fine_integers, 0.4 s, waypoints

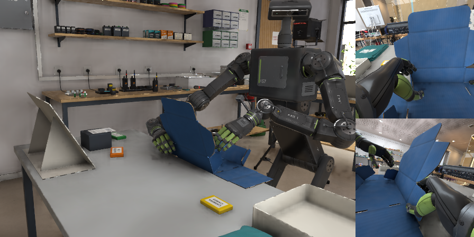R 570 -130 806, -12 73 -67, 59 60 54, 47, tips 21 22 123, 21 83 126, 4 84 125, -12 85 122, -28 87 109. L 503 85 881, 35 -46 -82, -92 -32 -21, 62, tips 15 -8 124, 22 -85 126, 4 -85 125, -12 -86 122, -28 -88 109. Base. Camera 1286 893 1202, -57 -80 -20, -81 58 1
56988,-12956,80613,-7439,-24754,-10291,4670,2069,2187,12338,2107,8350,12551,383,8365,12541,-1248,8507,12178,-2764,8714,10918,50275,8499,88138,22707,-17221,8666,6180,1507,-806,12416,2163,-8468,12589,407,-8504,12543,-1217,-8567,12203,-2775,-8777,10899,0,0,0

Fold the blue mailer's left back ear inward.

56784,-12959,80109,-7461,-24797,-10191,5777,1534,1040,12434,2060,8285,12543,385,8374,12538,-1245,8527,12178,-2758,8733,10913,47973,13589,91656,21601,-18785,8299,8024,1507,94,12416,2063,-9468,12489,407,-9404,12543,-1217,-9467,12203,-2775,-9577,10699,-3,9,1
